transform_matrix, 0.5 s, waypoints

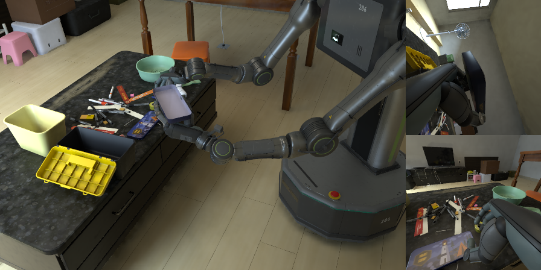R 749 -439 103, 57 3 -82, 15 -99 7, 24, tips 20 25 128, 20 83 129, 7 52 89, -12 48 79, -26 47 71. L 784 -59 308, 0 -88 47, -100 0 0, 52, tips 17 -9 148, 17 -102 149, 8 -54 74, -12 -51 67, -26 -50 60. Camera 1029 1007 978, -25 -76 -60, -94 34 -3
right matrix: 0.812 0.148 0.565 0.749 0.160 -0.987 0.029 -0.439 0.562 0.067 -0.825 0.103; gripper: 0.024; thumb: 0.020 0.025 0.128; index: 0.020 0.083 0.129; middle: 0.007 0.052 0.089; ring: -0.012 0.048 0.079; little: -0.026 0.047 0.071
left matrix: -0.002 -1.000 -0.004 0.784 0.467 0.002 -0.884 -0.059 0.884 -0.004 0.467 0.308; gripper: 0.052; thumb: 0.017 -0.009 0.148; index: 0.017 -0.102 0.149; middle: 0.008 -0.054 0.074; ring: -0.012 -0.051 0.067; little: -0.026 -0.050 0.060

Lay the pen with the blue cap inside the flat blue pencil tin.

right matrix: 0.758 -0.257 0.599 0.699 -0.162 -0.964 -0.210 -0.468 0.632 0.062 -0.773 0.096; gripper: 0.012; thumb: 0.021 0.032 0.127; index: 0.022 0.073 0.128; middle: 0.007 0.051 0.088; ring: -0.012 0.048 0.078; little: -0.025 0.047 0.070
left matrix: -0.002 -1.000 -0.003 0.784 0.468 0.002 -0.884 -0.058 0.884 -0.003 0.468 0.308; gripper: 0.037; thumb: 0.019 -0.040 0.144; index: 0.020 -0.069 0.144; middle: 0.007 -0.053 0.075; ring: -0.013 -0.052 0.066
